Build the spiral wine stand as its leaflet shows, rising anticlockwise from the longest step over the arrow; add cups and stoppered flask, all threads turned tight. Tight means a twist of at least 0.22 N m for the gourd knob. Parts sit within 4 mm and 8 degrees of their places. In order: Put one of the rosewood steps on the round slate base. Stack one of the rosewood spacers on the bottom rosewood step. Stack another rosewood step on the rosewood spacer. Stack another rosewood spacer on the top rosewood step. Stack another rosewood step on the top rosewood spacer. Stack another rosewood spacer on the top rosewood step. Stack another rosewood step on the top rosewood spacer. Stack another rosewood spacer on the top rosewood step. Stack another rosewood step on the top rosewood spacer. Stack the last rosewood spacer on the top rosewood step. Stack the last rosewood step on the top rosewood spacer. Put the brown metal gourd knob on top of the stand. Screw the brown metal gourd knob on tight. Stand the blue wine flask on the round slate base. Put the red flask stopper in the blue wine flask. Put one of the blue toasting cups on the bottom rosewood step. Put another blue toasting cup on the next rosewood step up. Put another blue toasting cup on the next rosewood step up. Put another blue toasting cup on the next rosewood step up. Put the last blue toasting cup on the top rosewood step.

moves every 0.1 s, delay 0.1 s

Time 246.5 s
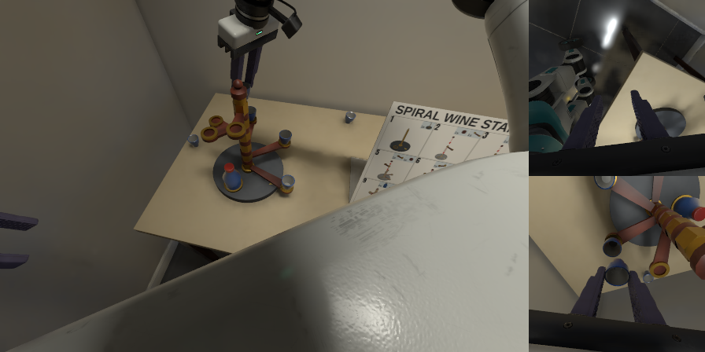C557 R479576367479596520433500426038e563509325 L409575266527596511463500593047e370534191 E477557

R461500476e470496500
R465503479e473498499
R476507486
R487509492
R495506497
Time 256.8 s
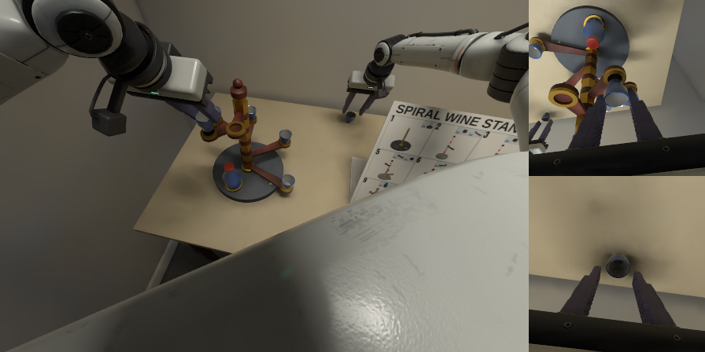C557 R587627408507595529402500521053e596536319 L467572335511585551402500522037e398537264 E477557

R500511500500500500460 L500507500
R499506500500500500460 L500506500
R500503500500500500460 L500505500500500500516
hold
R500500500500500500490
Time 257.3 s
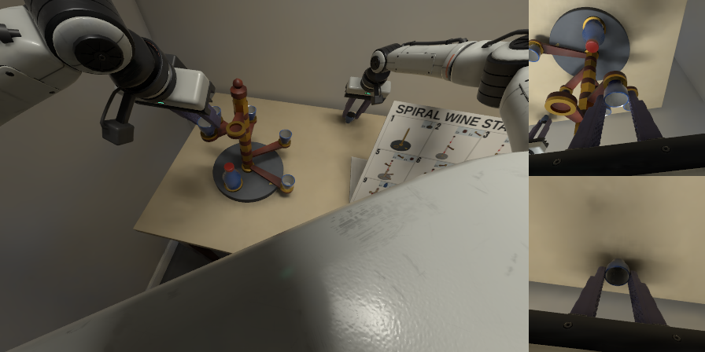C557 R587630408507595529402500521038e595538320 L467575335511585551402500522043e398539263 E477557

R500500500500500500490
R500500500500500500490
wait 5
R500485499e504490499 L497497491
R498469498e510480495 L493494482
R490459491500498501500e515477491 L489494479
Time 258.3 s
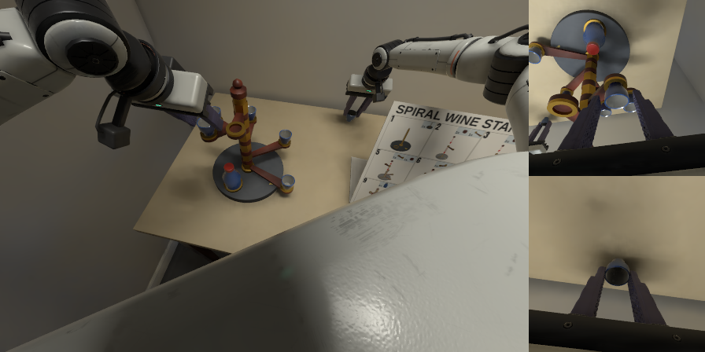C557 R587624407506595529402500521037e597534318 L466574331511585551402500522053e395538261 E477557

R482458484499496500500 L485496480499500500500
R475462478499495500500 L478498479498500500500
R470467473499494500500 L471499477498500500500
R467471470500494500500 L464500473497500500500
R465474469500493500500 L458500472497500501500
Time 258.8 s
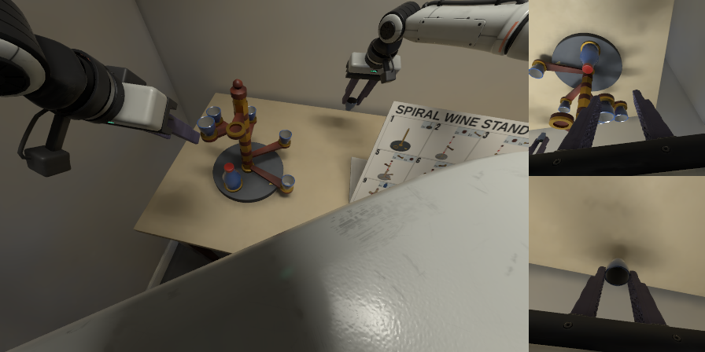C557 R573604395504595530401500512037e607525311 L452573318511586549402501521053e384539248 E477557

R463477468499493500500e507490492 L455501472497500501500
R463478468499493500500e504491495 L455502473497500501500
R463479467499492500500e503493496 L455503474496500501500
R463480467499492501500e500492498 L456503475496500501500
R462480467499492501500 L462502479497500501500
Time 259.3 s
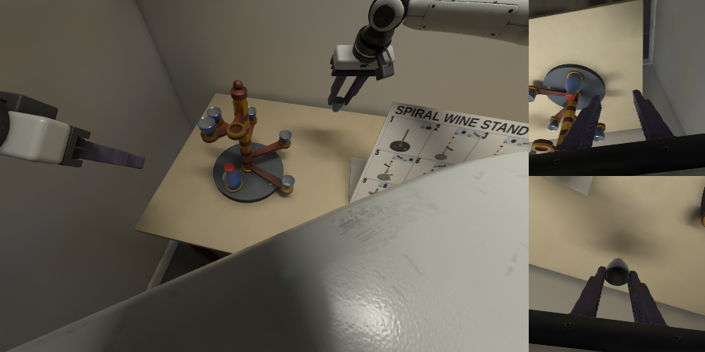C557 R551590375499595530400500496037e610520307 L425574302510589544402500522053e372539222 E477557

R462479467499492500500 L471501485
R462479468499493500500 L484501492
R463480468499493500500
R463480467499492500500e487483506
R463479467499492500500
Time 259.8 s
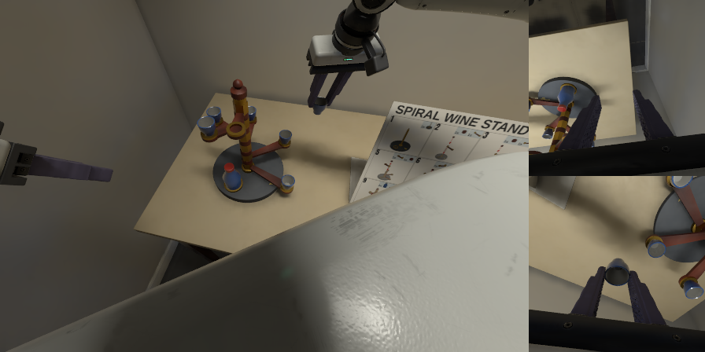C557 R530579356495595530402501482037e605514310 L420574299510590543402500522053e370539213 E477557

R463479467499493500500 L500500500499500500500
R463479467499493501500
R463479468499492501500
R463479468500492500500e474478506
R462480467500492500500e471476505
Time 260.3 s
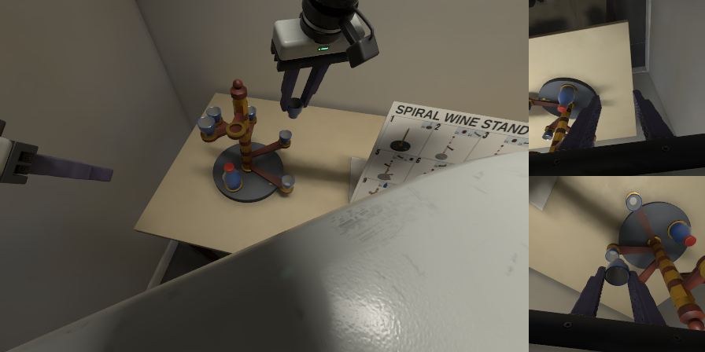C557 R510567338491595529405501468037e593503314 L420574299510590542402500522053e370539214 E477557

R462479468499493501500e470478504
R462479470499493501500e468479503
R461481472500492500500e465481502
R463485479500493500500e467485501
R467488488500495501500
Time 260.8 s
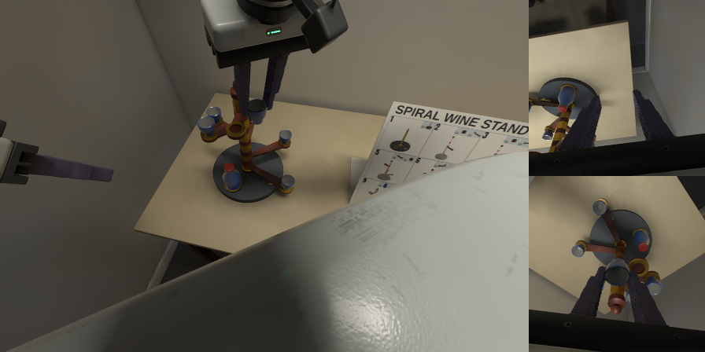C557 R490557324488596527410501456037e574492315 L420574299510590542402500522053e370539214 E477557

R476495500499496501500
R486501509
R494502509
hold
hold
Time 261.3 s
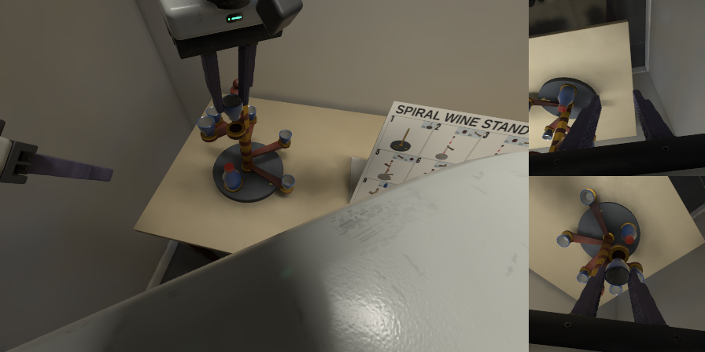C557 R484556326486596526411500454037e568492316 L420574299510590542402500522053e370539214 E477557

R500500500501500500500
hold
R500501500
R500507500
R500514500
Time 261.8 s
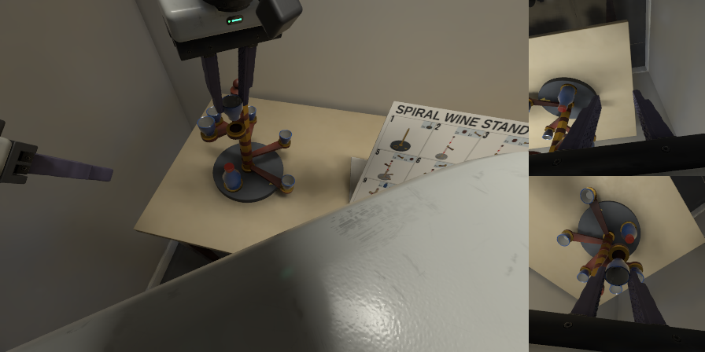C557 R484559326487596526411500454037e568492317 L420574299510590542402500522053e370539214 E477557

R500514500
R499511500
R500509500
R500507500
R500506501
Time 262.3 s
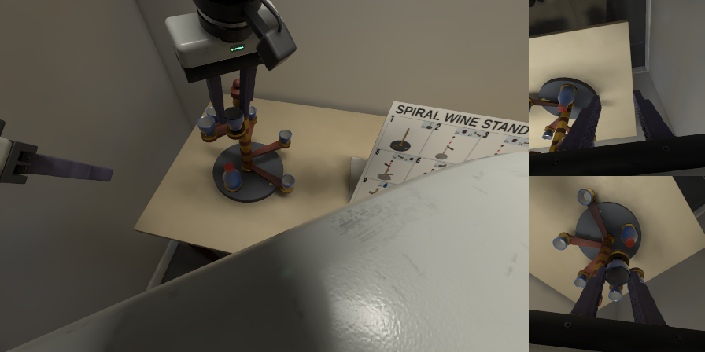C557 R484564326486596526411500454037e567494318 L420574299510590542402500522053e370539214 E477557

R500505500500500500515
hold
hold
hold
hold
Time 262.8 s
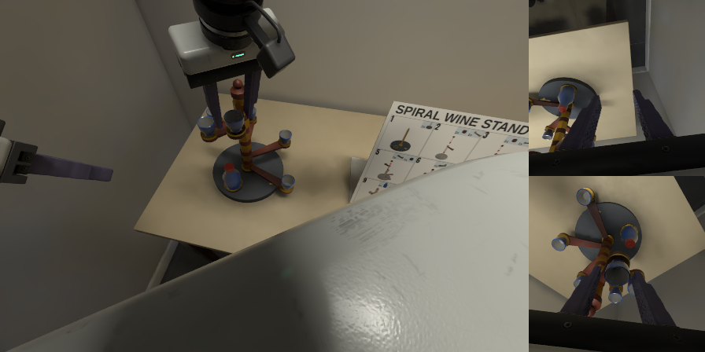C557 R484565326486596526411500454052e567495318 L420574299510590542402500522053e370539214 E477557

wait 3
R504497493
R509493486e509493495
R513491485500498500500e514493494
R516490487500496500500e518496494
R520488489500493500500
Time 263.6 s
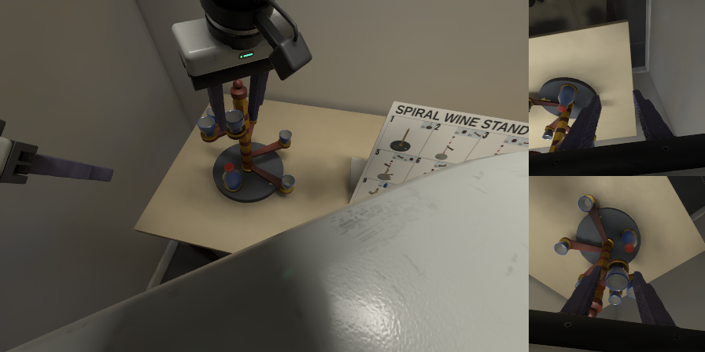C557 R489562320485595526413500451052e573493316 L420574299510590542402500522053e370539214 E477557

R524485491500491500500
R531481493499488500500
R537478494499486499500
R540477495500485499500
R538478497500484499500
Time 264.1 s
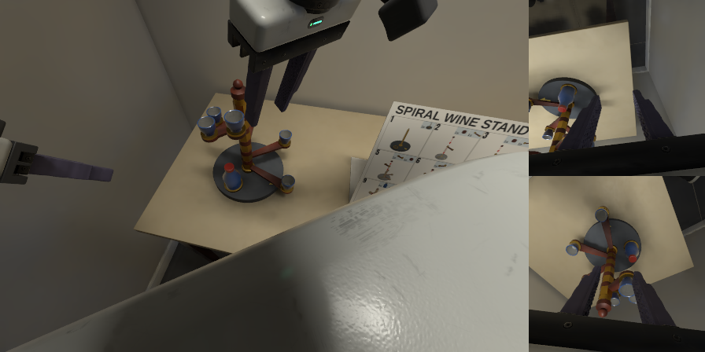C557 R505552316480595522425500434052e595498310 L420574299510590542402501522053e370539214 E477557

R531482498500486499500
R523487499500490499500
R513493500499495499500
hold
hold
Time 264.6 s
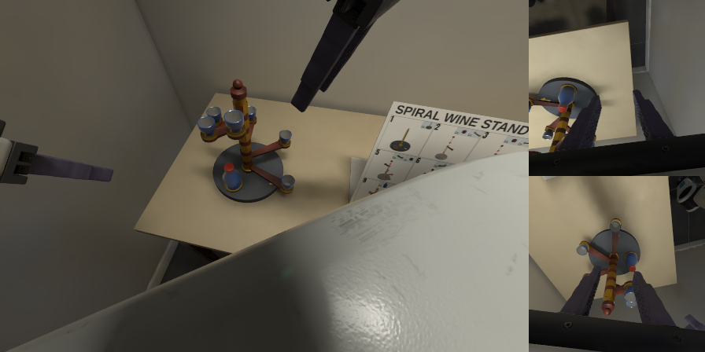C557 R518545316476595518439500421052e605504306 L420574299510590542402500522053e370539214 E477557

hold
hold
hold
hold
hold
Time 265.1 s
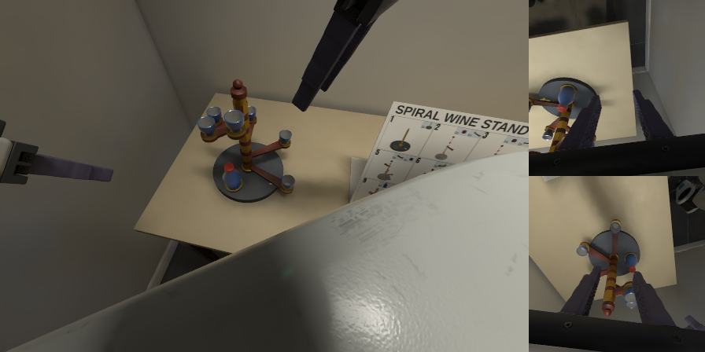C557 R518545316477596518438500421052e605504306 L420574299510590542402500522053e370539214 E477557

hold
hold
hold
hold
hold
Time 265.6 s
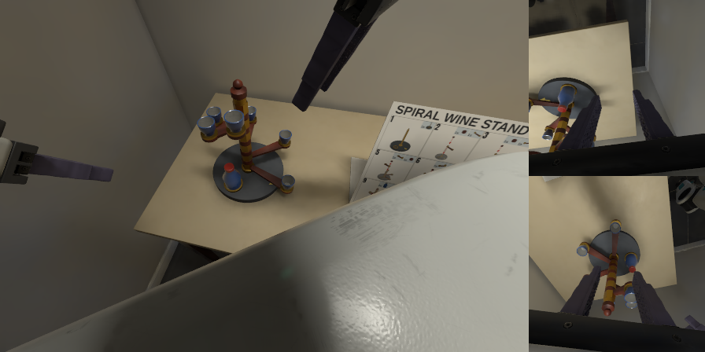C557 R518545316477596518438500421052e605504306 L420574299510590542402500522053e370539214 E477557

done
